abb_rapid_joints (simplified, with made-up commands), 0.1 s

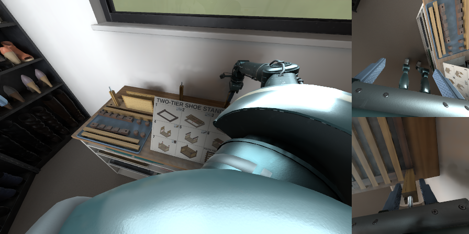R joints 62 78 -84 36 -76 73 -76, 319 -742 125, 0 0 -100, 53 -85 0, 40. L joints 121 28 -107 73 117 -97 42, 526 169 436, 0 0 -100, 0 -100 0, 110. Torso joints 422. Base. Head -42 47. Camera 89 -53 609, 51 -46 -73, -67 -74 0
T_ROB_R: MoveAbsJ [61.8,77.7,-84.2,36.1,-75.5,72.7,-76.1], v10, fine, tool0;
T_ROB_R: g_MoveTo 40.5;
T_ROB_L: MoveAbsJ [121.4,27.7,-107.2,72.6,116.7,-96.8,42.4], v10, fine, tool0;
T_ROB_L: g_MoveTo 110.0;
Set_torso [421.7];
Set_base [0.0,0.0,0.0];
Set_head [-42.0,47.0];

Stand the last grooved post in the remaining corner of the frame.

T_ROB_R: MoveAbsJ [62.7,78.4,-84.0,37.1,-76.4,73.4,-75.6], v40, fine, tool0;
T_ROB_L: MoveAbsJ [121.4,27.7,-107.2,72.7,116.7,-96.8,42.4], v10, fine, tool0;
Set_base [0.1,0.0,0.0];
